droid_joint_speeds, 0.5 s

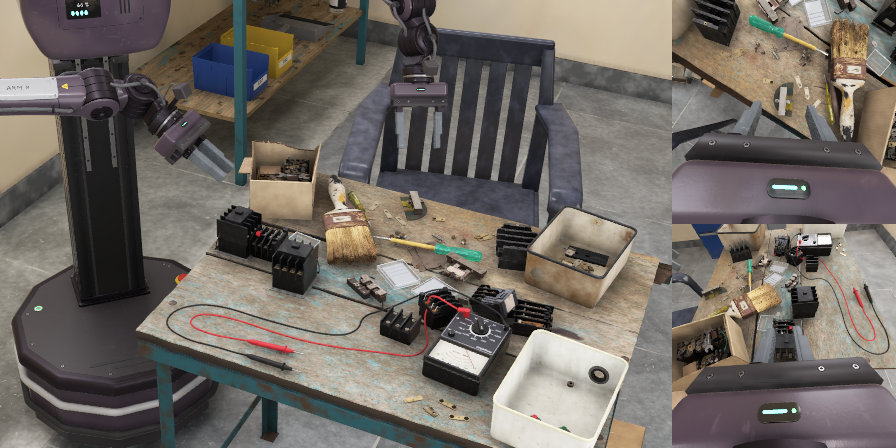R joints 62 25 -95 116 -13 -50 -99, 429 151 167, 56 62 -55, 74 -68 -1, 25. L joints 102 109 -112 94 -53 11 -120, 398 577 139, 48 -14 -86, -29 -96 0, 64. Torso joints 685. Camera 1922 -282 1086, -76 34 -55, 38 92 5

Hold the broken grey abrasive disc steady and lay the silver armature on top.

done
